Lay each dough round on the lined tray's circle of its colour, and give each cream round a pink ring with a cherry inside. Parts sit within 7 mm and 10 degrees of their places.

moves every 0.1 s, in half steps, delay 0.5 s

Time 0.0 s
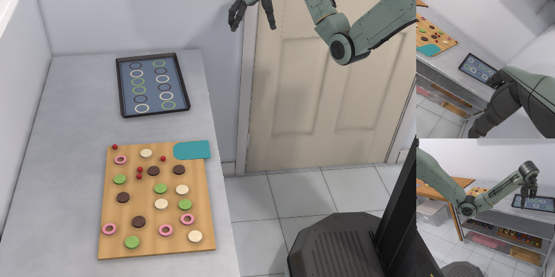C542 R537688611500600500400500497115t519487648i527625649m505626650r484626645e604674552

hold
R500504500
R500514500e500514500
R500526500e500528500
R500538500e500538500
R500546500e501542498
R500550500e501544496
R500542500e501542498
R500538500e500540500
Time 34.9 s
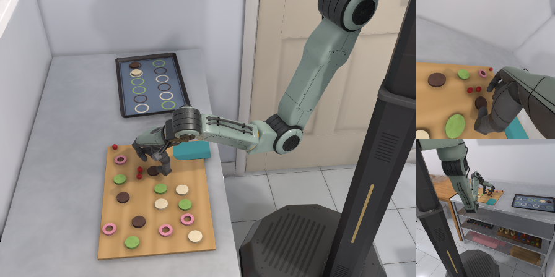C542 R456739492498600502426497567028t522524628i522589630m508553589r486549579e552721507

R500520500
R500510500
hold
hold
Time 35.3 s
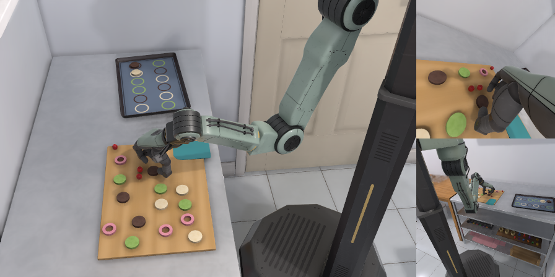C542 R457743492498600502426497567028t522524628i522589630m508553589r486549579e554722508

Rt500502500i500498500
Rt501505500i501495500
hold
Rt501504500i501495500
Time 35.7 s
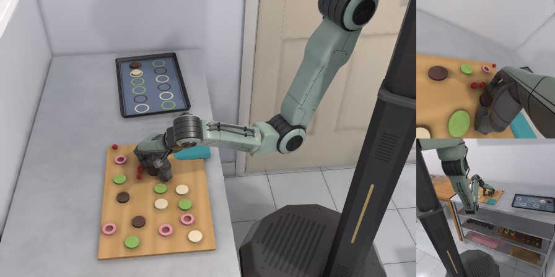C542 R457746492498600502426497567028t522524628i522589630m508553589r486549579e555722509

Ri500495500
Rt500502501
Rt500503501i500496501
Rt500499500i500499500
Rm500500498r500500498
R500500500t500501499i500498499m500500497
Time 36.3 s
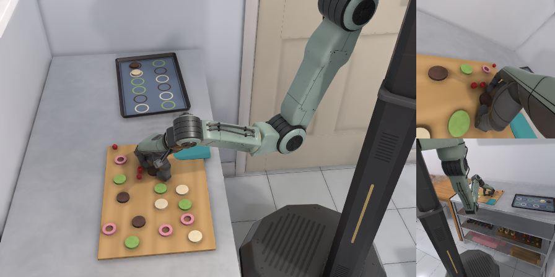C542 R457746492498600502426497567020t522528628i523583630m508553589r486549579e555722509

R500492500m500500497r500500497
R500482500t500502500m500500498
R501474504m500500498
R500468516
R500466531
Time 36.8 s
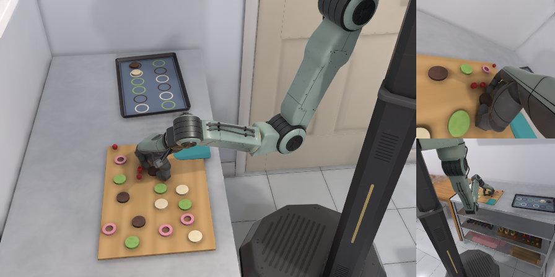C542 R456746492498600502426497567019t522529628i523580630m508553588r486549578e555722508

R499472552
R498480573
R498488589
R498496598
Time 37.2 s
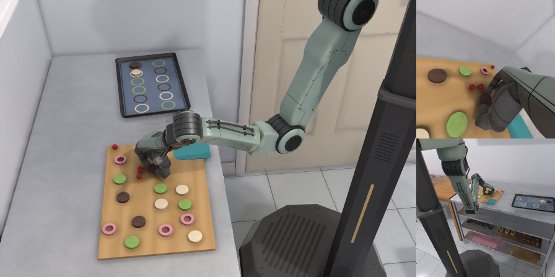C542 R457741492498600502426497567017t523530628i523580630m508553585r486549576e553722508

R499500601
R499500601
R497500602
R497500602
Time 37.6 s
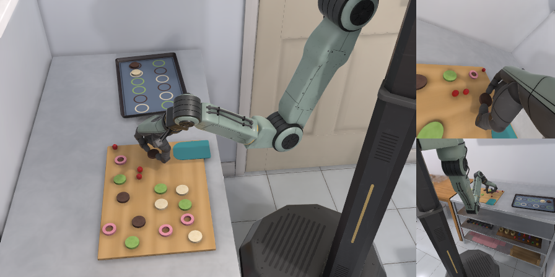C542 R456736506498600502426497567017t523530628i523580630m508553585r486549576e553722513

R497500602502500500500
R498500599
R498498599
R497498602
